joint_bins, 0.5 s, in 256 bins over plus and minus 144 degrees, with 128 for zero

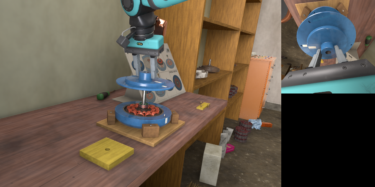R joints 19 -9 108 -19 72 68, 547 -240 181, 5 -35 -94, 99 13 0, 43. Camera 182 353 297, 52 -81 -26, -83 -55 7

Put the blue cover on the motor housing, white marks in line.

128 128 131 128 125 129 77
